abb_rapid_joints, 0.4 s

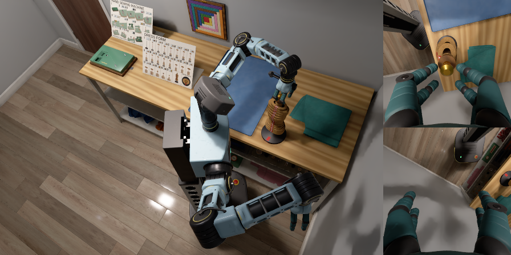R joints 15 134 11 108 -40 99 110, 333 -342 491, 0 0 -100, 0 100 0, 112, tips 19 -66 131, 19 66 131, -19 66 131, -19 -66 131. L joints 110 58 -83 116 -70 106 109, 392 210 379, 0 0 -100, 68 74 0, 33, tips 19 24 131, 19 -25 131, -19 -25 131, -19 24 131. Torso joints 758. Base. Camera 140 -591 1504, -14 51 -85, 99 1 -16
T_ROB_R: MoveAbsJ [15.0,134.4,10.9,107.8,-39.5,99.2,110.3], vmax, fine, tool0;
T_ROB_R: g_MoveTo 111.7;
T_ROB_R: Set_thumb [18.6,-65.9,131.2];
T_ROB_R: Set_index [18.6,65.7,131.2];
T_ROB_R: Set_middle [-18.6,65.7,131.2];
T_ROB_R: Set_ring [-18.6,-65.7,131.2];
T_ROB_L: MoveAbsJ [109.6,57.7,-83.2,115.8,-69.7,106.1,109.2], vmax, fine, tool0;
T_ROB_L: g_MoveTo 32.6;
T_ROB_L: Set_thumb [18.7,24.1,130.6];
T_ROB_L: Set_index [18.6,-24.6,130.9];
T_ROB_L: Set_middle [-18.6,-24.7,130.7];
T_ROB_L: Set_ring [-18.6,24.0,130.9];
Set_torso [757.9];
Set_base [0.0,0.0,0.0];

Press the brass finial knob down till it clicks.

T_ROB_R: MoveAbsJ [15.1,134.3,10.9,107.8,-39.5,99.2,110.3], vmax, fine, tool0;
T_ROB_L: MoveAbsJ [109.5,56.7,-83.2,115.0,-69.9,106.0,109.3], vmax, fine, tool0;
T_ROB_L: g_MoveTo 30.3;
T_ROB_L: Set_thumb [18.7,24.0,131.6];
T_ROB_L: Set_index [18.6,-23.3,131.4];
T_ROB_L: Set_middle [-18.6,-23.5,131.3];
T_ROB_L: Set_ring [-18.6,23.7,131.5];
Set_base [0.0,-0.1,0.0];
